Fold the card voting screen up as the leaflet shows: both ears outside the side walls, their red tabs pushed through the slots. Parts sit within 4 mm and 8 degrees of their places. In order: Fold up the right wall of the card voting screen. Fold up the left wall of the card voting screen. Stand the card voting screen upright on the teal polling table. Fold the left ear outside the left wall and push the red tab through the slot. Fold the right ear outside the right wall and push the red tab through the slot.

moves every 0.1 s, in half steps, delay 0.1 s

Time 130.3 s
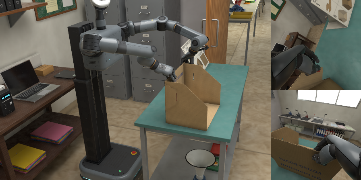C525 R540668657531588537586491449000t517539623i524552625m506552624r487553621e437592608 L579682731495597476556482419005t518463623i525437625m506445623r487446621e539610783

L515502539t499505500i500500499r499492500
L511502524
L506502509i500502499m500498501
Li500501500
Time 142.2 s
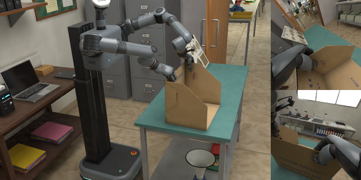C525 R540670657530588537586492449001t517537623i524554625m506554625r487554621e437592608 L577674704510598481452488413005t517447619i526425624m506425625r485425621e537594769

R500442500t500497500i500504500m500504500r500504500 L502438504t500502499i500495500m500496500r500496500
R491416499t500490500i501512500m500510500r499508500 L496412507t499521503i501491500m500491500r499491500
R482410498t500487500i501514500m500513500r499510500 L490406515t500531504i501491500m500492500r499491500
R464416496t500491500m500511500r499509500 L485412531t500530504i500495500m500495500r500495500
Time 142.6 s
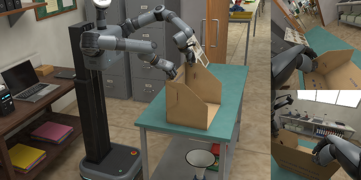C525 R540659657530588537586492449009t517533623i524558625m506558625r486558621e433589608 L578663704509598481453488413014t517451619i527420625m506421625r484420621e535589771

R446428491r499508500 L478426548t500519502i500501500m500501500r500500501
R431436488 L470434564i500503500m500503500r500503500
R421442489 L464440572i500504500m500504500r500504500
R441462492 L473458556i500504500m500504500r500504500
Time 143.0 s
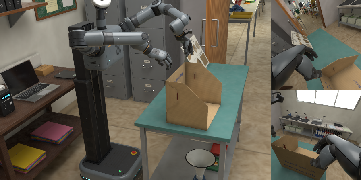C525 R527641654530588537585492449029t517524623i526569625m506569625r485569621e411587608 L572644716510598481452487413047t517481624i527417625m506418625r484417621e529580788

R473486497 Lt500501500i500505500m500505500r500504500
Li500505500m500505500r500504500
L508506496i500504500m500503500r500504500
hold
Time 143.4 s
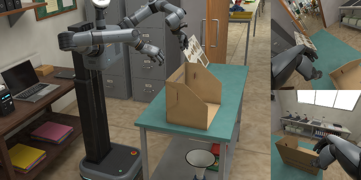C525 R521638654530588537586492449029t517524623i526569625m506569625r485570621e407588609 L570641721510598481452488413042t517482624i526423625m506424625r485421621e528579791

Lr500502500
L493498503
hold
hold
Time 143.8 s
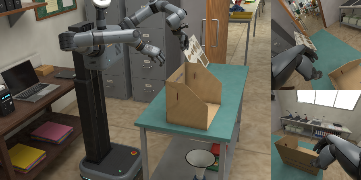C525 R521638654530588537586492449029t517524623i526569625m506569625r485570621e407588609 L569641721510598481452488413042t517482624i526424625m506424625r485424621e528579791

hold
R500500500
hold
hold
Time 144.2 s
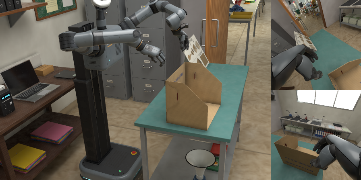C525 R521638654530588537586493449029t517524623i526569625m506569625r485570621e407588609 L570641721509598481452488413042t517482624i526424625m506424625r485424621e528579791

hold
hold
hold
hold
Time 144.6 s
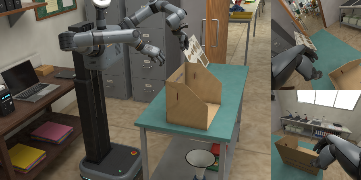C525 R521638654530588537586493449029t517524623i526569625m506569625r485570621e407588609 L570641721509598481452488413042t517482624i526424625m506424625r485424621e528579791

done
